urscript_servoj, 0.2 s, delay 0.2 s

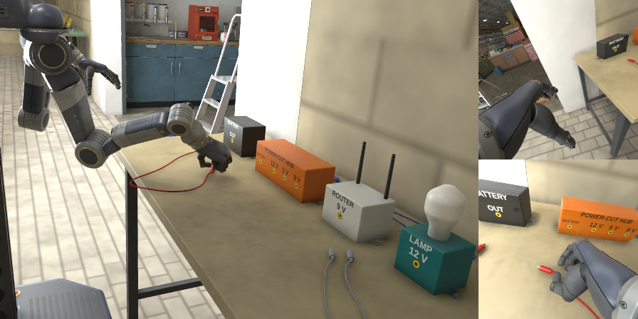R joints -6 25 44 94 18 -85 -13, 527 -299 21, 12 44 -89, 97 -26 0, 6, tips 17 32 107, 18 62 108, 7 44 74, -10 40 66, -21 39 60. L joints 107 17 -41 132 69 -108 -10, 309 329 151, 22 -32 -92, -97 -9 -21, 96, tips 15 12 123, 21 -106 124, 4 -106 125, -13 -107 122, -28 -104 102. Torso joints 590. Base. Camera 0 -1512 499, 43 85 -32, 90 -43 7
servoj([-0.1045, 0.4385, 0.7751, 1.6357, 0.3205, -1.4872, -0.2190]) # right
rq_move(240) # right
set_thumb([0.017, 0.032, 0.107]) # right
set_index([0.018, 0.062, 0.108]) # right
set_middle([0.007, 0.044, 0.074]) # right
set_ring([-0.010, 0.040, 0.066]) # right
set_little([-0.021, 0.039, 0.060]) # right
servoj([1.8662, 0.3032, -0.7139, 2.3096, 1.2071, -1.8829, -0.1689]) # left
rq_move(0) # left
set_thumb([0.015, 0.012, 0.123]) # left
set_index([0.021, -0.106, 0.124]) # left
set_middle([0.004, -0.106, 0.125]) # left
set_ring([-0.013, -0.107, 0.122]) # left
set_little([-0.028, -0.104, 0.102]) # left
set_torso([0.590])
set_base([0.000, 0.000, 0.0000])

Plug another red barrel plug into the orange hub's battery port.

servoj([-0.1266, 0.3927, 0.7769, 1.5885, 0.3587, -1.4089, -0.2479]) # right
set_ring([-0.010, 0.041, 0.065]) # right
set_little([-0.021, 0.039, 0.059]) # right
